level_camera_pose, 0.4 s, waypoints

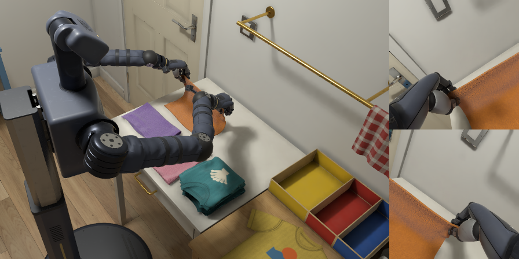R 185 1172 1357, 19 95 24, 71 -30 63, 0, tips 15 40 125, 20 53 126, 4 51 126, -13 47 122, -27 49 109. L 18 1173 1564, 34 94 4, -79 31 -52, 0, tips 17 -42 123, 21 -57 126, 3 -52 124, -13 -50 122, -27 -52 109. Base. Camera 2095, 4 69 72, 100 -6 0
R546793589519595524571470563000t500500500i500500500m500500500r500500500l500500500 L504793641534594504421531448000t500500500i500500500m500500500r500500500l500500500 B500500500

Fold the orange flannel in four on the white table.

R542797585529591531568458560000t503528488i499482494m500493496r500501500 L500798638544589511424543451000t501480491i499513495m501504499
